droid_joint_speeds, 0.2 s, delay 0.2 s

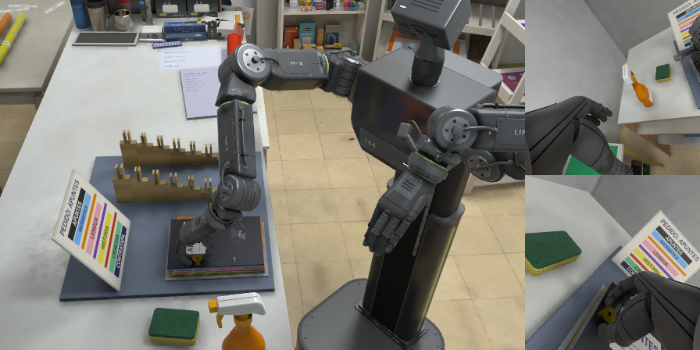R joints 112 14 -131 83 78 -67 107, 622 -116 62, -1 0 -100, 82 -58 -1, 23, tips 11 21 104, 20 57 105, 5 56 105, -8 35 48, -19 35 44. L joints -10 130 38 121 106 -63 55, 444 223 306, 0 0 -100, -100 0 0, 81, tips 13 10 103, 18 -89 104, 3 -90 105, -11 -90 102, -24 -88 86. Torso joints 804. Base. Camera 1038 564 990, -50 -56 -66, -75 66 1

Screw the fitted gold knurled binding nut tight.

[-0.25, 0.46, 0.32, -0.20, 1.04, 0.93, -2.96, 0.67, 0.000, 0.000, 0.000, 0.000, 0.000, 0.000, 0.000, 0.000, 0.000, 0.000, -0.003, 0.006, 0.000, -0.006, 0.010, 0.00, 0.01, 0.00, 0.00, 0.00, 0.00, 0.00, 0.00, 0.000, 0.000, 0.000, 0.000, 0.000, 0.000, 0.000, 0.000, 0.000, 0.000, 0.000, 0.000, 0.000, 0.000, 0.000, 0.000, 0.000, 0.000, 0.00]
